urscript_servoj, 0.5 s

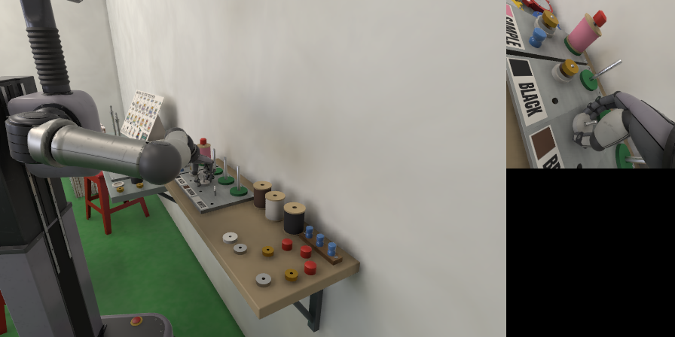R joints 82 20 82 117 -135 -64 59, 390 138 25, 5 -3 -100, 67 74 2, 31, tips 12 16 105, 20 58 105, 5 60 105, -8 36 47. Torso joints 763. Base. Camera 491 -835 462, 7 92 -38, 100 -7 -1
servoj([1.4337, 0.3500, 1.4347, 2.0475, -2.3637, -1.1206, 1.0290])
rq_move(158)
set_thumb([0.012, 0.016, 0.105])
set_index([0.020, 0.058, 0.105])
set_middle([0.005, 0.060, 0.105])
set_ring([-0.008, 0.036, 0.047])
set_torso([0.763])
set_base([0.000, 0.000, 0.0000])

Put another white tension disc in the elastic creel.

servoj([1.4954, 0.4085, 1.4933, 2.1149, -2.2878, -1.1967, 1.0615])
rq_move(109)
set_thumb([0.012, 0.010, 0.105])
set_index([0.020, 0.068, 0.105])
set_middle([0.005, 0.068, 0.105])
set_ring([-0.008, 0.034, 0.052])
set_base([0.000, 0.000, 0.0004])
